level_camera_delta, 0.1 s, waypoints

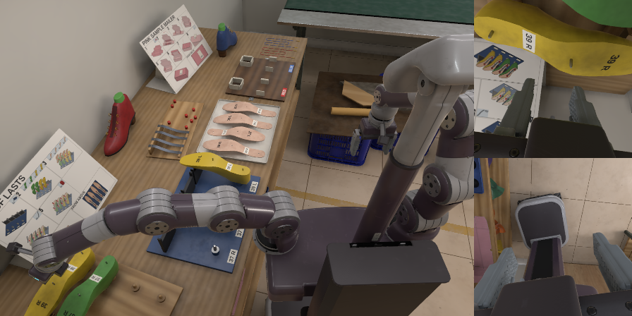R 393 836 758, 0 100 0, 100 0 1, 94. L -576 921 411, -46 87 18, -36 0 -93, 45. Base. Camera 1946, -3 75 66, 100 4 0

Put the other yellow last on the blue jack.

R500500500 L491533481500501501477 B500500500
